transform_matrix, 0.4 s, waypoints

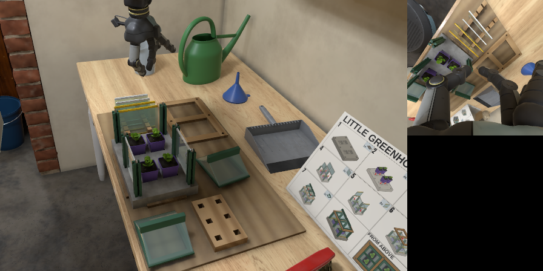R 586 421 283, 10 8 -99, 73 67 13, 14, tips 0 -20 176, 30 124 157, 0 18 178, -30 124 157. Base. Camera 339 -653 787, 33 75 -57, 93 -36 6
matrix: -0.673 0.733 0.098 0.586 0.739 0.668 0.082 0.421 -0.005 0.127 -0.992 0.283; gripper: 0.014; thumb: 0.000 -0.020 0.176; index: 0.030 0.124 0.157; middle: 0.000 0.018 0.178; ring: -0.030 0.124 0.157
base: 0.000 0.000 0.000

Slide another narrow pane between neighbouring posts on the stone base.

matrix: -0.935 0.351 0.045 0.561 0.354 0.928 0.114 0.491 -0.002 0.122 -0.992 0.240; gripper: 0.013; thumb: 0.000 -0.019 0.177; middle: 0.000 0.017 0.178; ring: -0.030 0.125 0.157
